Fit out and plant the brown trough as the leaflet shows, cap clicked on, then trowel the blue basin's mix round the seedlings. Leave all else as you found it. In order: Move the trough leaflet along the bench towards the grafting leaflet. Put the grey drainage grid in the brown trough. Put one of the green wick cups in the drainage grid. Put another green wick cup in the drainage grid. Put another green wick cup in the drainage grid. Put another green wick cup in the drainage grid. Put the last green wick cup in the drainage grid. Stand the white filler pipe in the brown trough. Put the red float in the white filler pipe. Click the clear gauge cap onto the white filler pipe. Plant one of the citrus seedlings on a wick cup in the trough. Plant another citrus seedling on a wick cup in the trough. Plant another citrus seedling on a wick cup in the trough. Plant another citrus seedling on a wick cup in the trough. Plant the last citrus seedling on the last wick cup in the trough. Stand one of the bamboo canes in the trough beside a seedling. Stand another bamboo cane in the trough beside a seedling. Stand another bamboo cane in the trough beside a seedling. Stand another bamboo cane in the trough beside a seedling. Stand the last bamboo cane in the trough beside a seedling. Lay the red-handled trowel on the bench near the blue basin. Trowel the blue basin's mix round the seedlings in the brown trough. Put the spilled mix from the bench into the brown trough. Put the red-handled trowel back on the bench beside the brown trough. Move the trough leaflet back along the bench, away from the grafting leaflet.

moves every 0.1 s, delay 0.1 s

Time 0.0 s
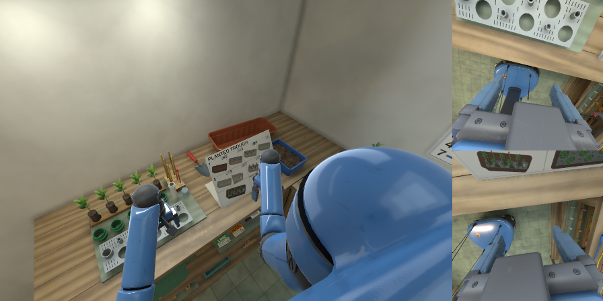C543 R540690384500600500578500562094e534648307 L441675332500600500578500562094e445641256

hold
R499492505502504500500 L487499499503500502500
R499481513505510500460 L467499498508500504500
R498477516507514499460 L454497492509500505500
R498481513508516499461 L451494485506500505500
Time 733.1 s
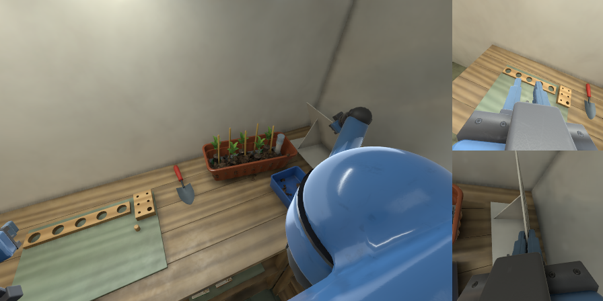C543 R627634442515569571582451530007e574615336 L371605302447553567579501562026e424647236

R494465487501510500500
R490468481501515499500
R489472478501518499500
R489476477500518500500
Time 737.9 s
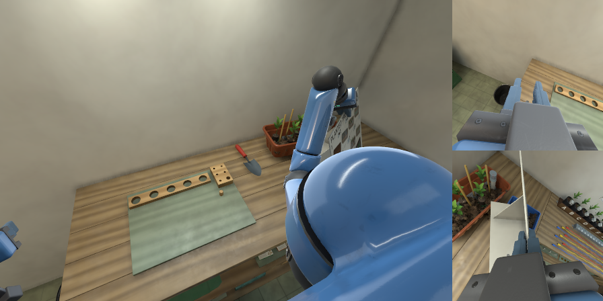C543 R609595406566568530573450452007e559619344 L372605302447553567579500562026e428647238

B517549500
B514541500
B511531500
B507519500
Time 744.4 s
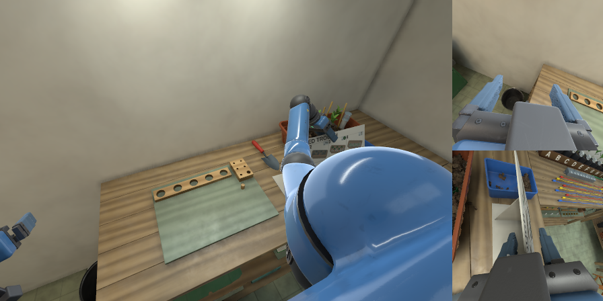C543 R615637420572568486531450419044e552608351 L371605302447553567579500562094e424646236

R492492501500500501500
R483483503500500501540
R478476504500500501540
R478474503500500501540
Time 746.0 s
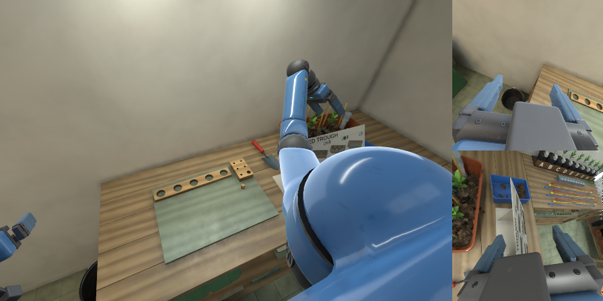C543 R604604422571569486532450419093e548596358 L371605302447553567579500562094e424646236

hold
hold
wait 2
R500500499
hold
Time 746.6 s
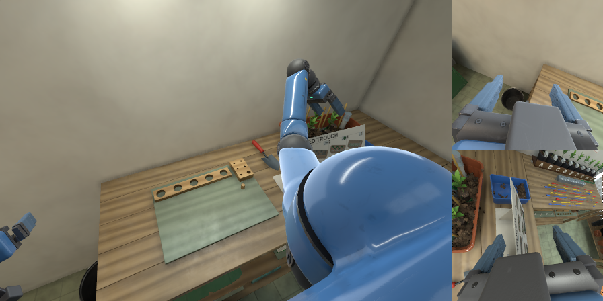C543 R604604421571569486532450419093e548596358 L371605302447553567579500562094e424647236

hold
R500500500
hold
hold
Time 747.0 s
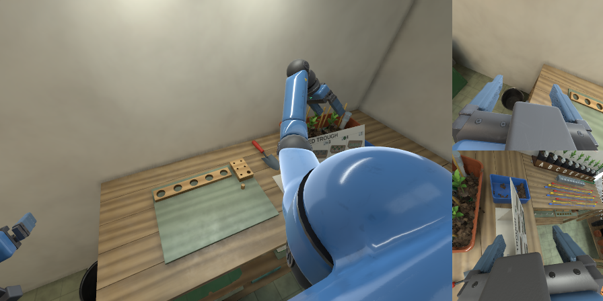C543 R604605421571569486532450419093e548596358 L371605302447553567579500562094e424647236

hold
hold
hold
hold
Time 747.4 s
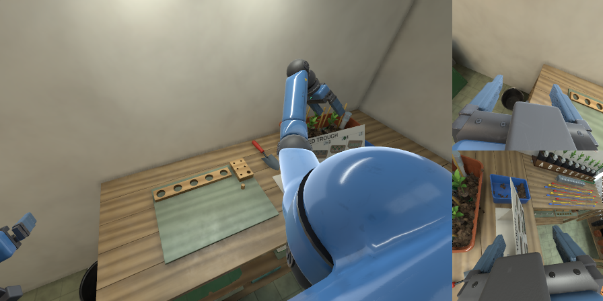C543 R604605421571569486532450419093e548596358 L371605302447553567579500562094e424647236

done
